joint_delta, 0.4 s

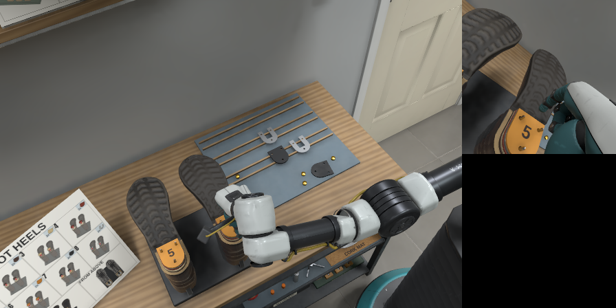R joints 75 -12 36 -42 -100 73, 676 -207 1055, -1 -2 -100, 30 -95 1, 49, tips 15 3 124, 15 91 125, 6 44 74, -10 41 66, -22 40 59. Torso joints 331. Base. Camera 689 263 1956, -4 -59 -81, -98 17 -7

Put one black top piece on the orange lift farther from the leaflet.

R446522658485432418489t500507491i500491488m500500500r500500500l501500501 B500500500
